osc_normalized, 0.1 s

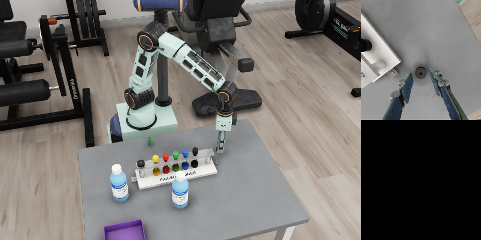R 344 289 937, 0 0 -100, -94 35 0, 43. Base. Camera 1325 -162 2034, -72 20 -67, 26 97 1

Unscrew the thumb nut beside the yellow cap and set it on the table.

[0.003, -0.015, 0.089, 0.002, 0.005, -0.162, 0.38, 0.000, 0.000, 0.000]
